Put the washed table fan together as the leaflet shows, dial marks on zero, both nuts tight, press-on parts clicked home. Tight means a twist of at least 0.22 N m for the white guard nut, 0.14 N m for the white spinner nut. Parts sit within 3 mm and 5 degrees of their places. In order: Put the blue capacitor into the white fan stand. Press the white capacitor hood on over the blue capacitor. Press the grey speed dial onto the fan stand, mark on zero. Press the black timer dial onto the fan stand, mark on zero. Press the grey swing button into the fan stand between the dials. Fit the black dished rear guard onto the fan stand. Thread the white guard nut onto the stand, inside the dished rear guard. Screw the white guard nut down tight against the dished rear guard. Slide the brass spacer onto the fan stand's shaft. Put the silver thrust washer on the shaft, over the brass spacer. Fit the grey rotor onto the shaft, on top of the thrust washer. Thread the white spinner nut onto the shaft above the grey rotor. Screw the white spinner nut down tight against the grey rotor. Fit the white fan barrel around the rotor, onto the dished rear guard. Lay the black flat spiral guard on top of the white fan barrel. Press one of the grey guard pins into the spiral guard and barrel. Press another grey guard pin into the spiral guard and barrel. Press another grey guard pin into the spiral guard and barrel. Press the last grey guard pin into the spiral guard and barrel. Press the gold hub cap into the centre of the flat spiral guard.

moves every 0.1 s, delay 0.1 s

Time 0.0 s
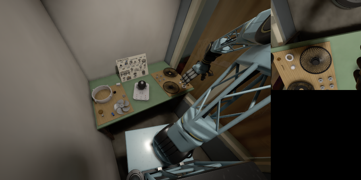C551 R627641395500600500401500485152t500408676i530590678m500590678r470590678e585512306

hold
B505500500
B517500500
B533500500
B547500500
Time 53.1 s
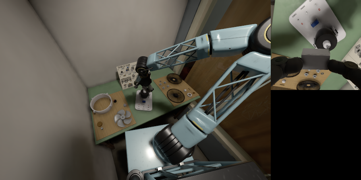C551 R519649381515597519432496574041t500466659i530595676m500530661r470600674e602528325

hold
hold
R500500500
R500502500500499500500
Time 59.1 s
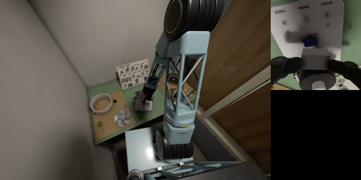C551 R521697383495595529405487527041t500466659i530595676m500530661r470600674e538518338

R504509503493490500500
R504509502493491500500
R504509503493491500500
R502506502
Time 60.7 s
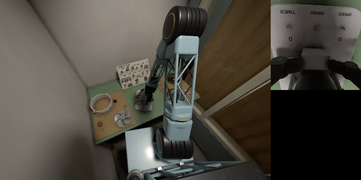C551 R523711384491599514401489510041t500466659i530595676m500530661r470600674e542529353

R497501504496500498500
R497502503493500496500
R498502503491500496500
R498502503491500495500
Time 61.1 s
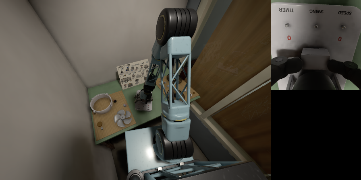C551 R522712385494599508401493511041t500466659i530595676m500530661r470600674e535530353

R499502503493500496500
R499502501
hold
hold
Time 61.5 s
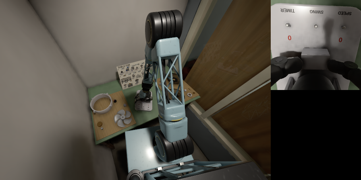C551 R522712386498600500401498511041t500466659i530595676m500530661r470600674e524532354

hold
R500504500
R501508499
R501511500
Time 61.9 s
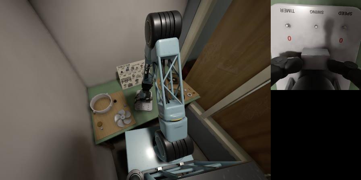C551 R522713386498600500401498511041t500465659i530595676m500530660r470600674e523532354

R500512500
R500512500499500500500
R500510500
R500505500
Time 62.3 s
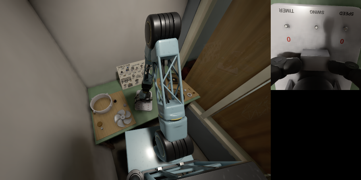C551 R522715386498600500401498511042t500465657i530595676m500530658r470600674e524534356

R501501500
R501497500
R501494500
hold
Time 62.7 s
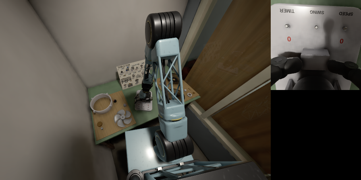C551 R522714386498600500401498511041t500465658i530595676m500530660r470600674e524533355

R500496500
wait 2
R500498500t500506498m500490496
R500500500t500500499m500500499
Rt500499501m500501500
hold
R501495500t500499502m500502500
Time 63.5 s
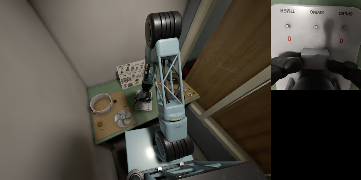C551 R522713386498600500401498511042t500465659i530595676m500530661r470600674e524533354

R500490499500501500500t500499500i500530481m500500499r500524482
R495482498500503500500t500503498
R486478498500507500500t500501498i500524484m500495498r500520486e483485477
R468484496500515501500t500500498i500509493m500499500r500509493e471489477
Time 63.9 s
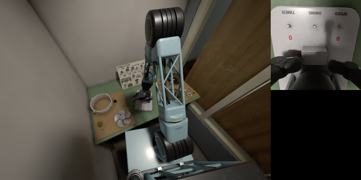C551 R521708386498600500401498514042t500465659i530620661m500530660r470620661e523530351

R451494493501524502500t500502499m500501500e461497482
R444500492501528502500m500502501e456502484
R445501492501527501500e457503483
R447501492501525501500e459504482
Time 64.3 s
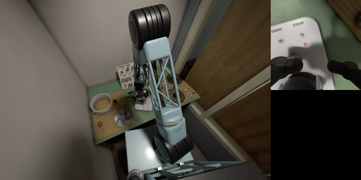C551 R502705383496600502411496546040t500467658i530625657m500530660r470625657e509527342

R449501493501525502500e465504482
R449500493502525502500e469504483
R451504493502524502500e467507483
R452508493502523501500e463511484
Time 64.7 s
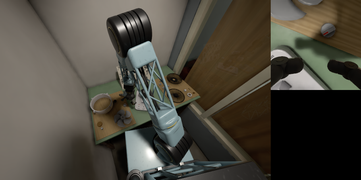C551 R480706380496600506433493574040t500467658i530625657m500530660r470625657e493529335

R466515495501517501500e472514495
R484520498e487515510
R498517500e498511515
R501508500e503505510
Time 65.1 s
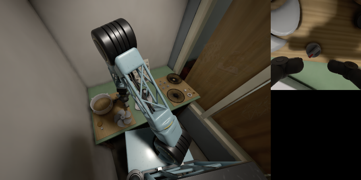C551 R469712379497600507449492586039t500467658i530625657m500530660r470625657e481535332

Re504500504
hold
hold
hold
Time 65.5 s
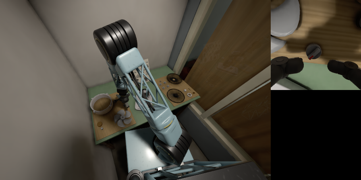C551 R469713379496600508449491586039t500467658i530625657m500530660r470625657e481536334

R500501500500512500500
R500502500500525500500
R499502500500537500500
R500502500501544500500
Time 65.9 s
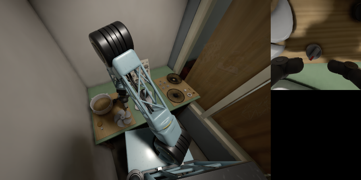C551 R469714379498600508470492595039t500467658i530625657m500530660r470625657e478537332

R500503499501547500500
R500504499500547499500
R500504500500546499500
R500505501501544499500
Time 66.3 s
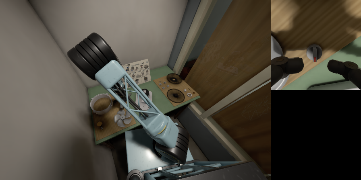C551 R469715379503600508536492593039t500467658i530625657m500530660r470625657e464542322

R500512500501532499500
R500520500501518500500e481523500
R501522500500508500500e490518509
R501518500t500502500m500498500
